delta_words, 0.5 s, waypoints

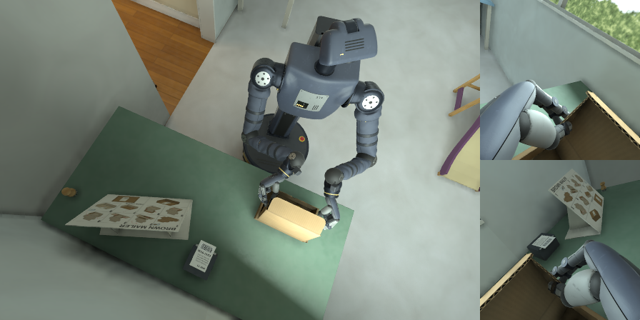R 173 1014 107, -5 47 -88, -100 -1 5, 0, tips 19 40 124, 25 55 127, 6 53 125, -10 43 56, -22 42 51. L 390 1014 10, -63 47 -61, -69 2 72, 0, tips 19 -38 123, 25 -55 127, 7 -52 125, -10 -43 56, -22 -42 51. Base. Camera 1981, 5 96 28, 100 -5 0

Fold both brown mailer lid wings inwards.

R right 25 down 29 away 20 tipnear 8 ccw 2t502534481i492476489m498481488r500499500l500500500 L left 1 down 30 away 29 tipnear 5 cw 2 tipleft 7 open 1t500467482i493524489m498517490r500501500l500500500 B500500500
